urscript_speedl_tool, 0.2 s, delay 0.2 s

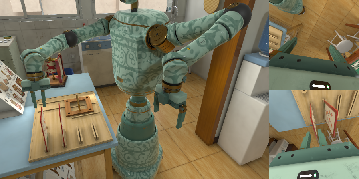R -432 480 715, 5 97 -25, 93 5 37, 26. L 131 427 566, -1 100 1, 60 1 -80, 110. Base. Camera 717, 1 48 88, 100 -2 0

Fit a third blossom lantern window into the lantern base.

speedl(in_tool([-0.001, -0.004, 0.004, 0.00, 0.00, 0.00]), a=5) # right
rq_move(195) # right
speedl(in_tool([0.000, 0.000, 0.000, 0.00, 0.00, 0.00]), a=5) # left
rq_move(0) # left
set_base([0.000, 0.000, 0.00])
